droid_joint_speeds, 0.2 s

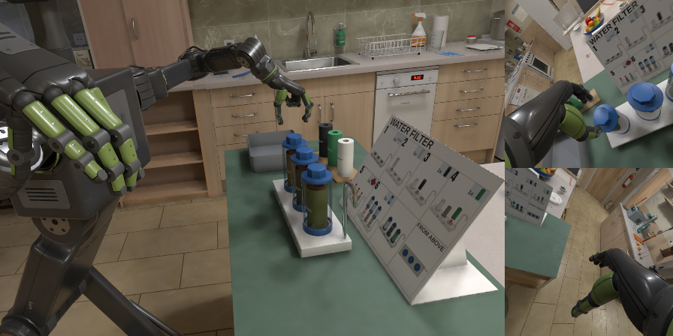R joints 38 111 6 117 112 -87 27, 308 -382 462, 0 0 -100, 100 0 0, 96, tips 15 -12 123, 21 106 124, 4 106 125, -13 107 122, -28 104 102. L joints 96 83 -84 123 65 -80 61, 436 378 264, 1 0 -100, -94 -34 -1, 58, tips 15 -11 124, 24 -83 126, 6 -84 125, -10 -40 66, -22 -39 59. Torso joints 441. Base. Camera 543 -652 595, -21 88 -42, 98 19 -9

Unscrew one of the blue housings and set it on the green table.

[0.00, 0.00, 0.00, 0.00, 0.00, 0.00, 0.00, 0.00, 0.000, 0.000, 0.000, 0.000, 0.000, 0.000, 0.000, 0.000, 0.000, 0.000, 0.000, 0.000, 0.000, 0.000, 0.000, -0.07, 0.22, 0.06, -0.10, 0.37, 0.55, -1.01, 0.40, 0.000, 0.000, 0.000, 0.000, 0.000, 0.000, 0.000, 0.000, 0.000, 0.000, 0.000, 0.000, 0.000, 0.000, 0.000, 0.000, 0.000, 0.000, 0.00]
